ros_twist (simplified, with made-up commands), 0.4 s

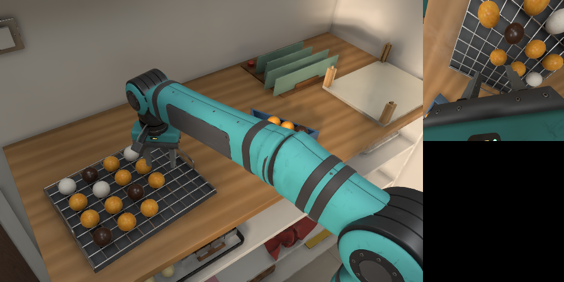R 585 110 96, -1 -3 -100, 59 81 -3, 53. Camera -27 336 781, 62 -38 -69, -51 -86 2

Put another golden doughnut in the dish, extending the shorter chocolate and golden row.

twist: {linear: {x: -0.002, y: 0.023, z: -0.019}, angular: {x: 0.02, y: -0.01, z: -0.04}}
gripper: {position: 0.053}
